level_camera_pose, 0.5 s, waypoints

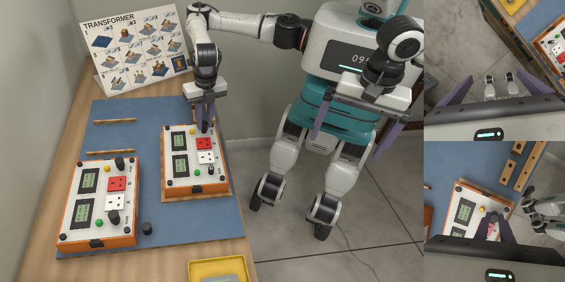R -2 665 724, 0 100 0, 92 0 39, 25. L 327 477 464, 0 100 0, -90 0 45, 128. Base. Camera 771, 3 72 70, 100 -4 0
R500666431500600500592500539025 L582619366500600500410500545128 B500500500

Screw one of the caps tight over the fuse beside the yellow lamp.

R500666431500600500578500563040
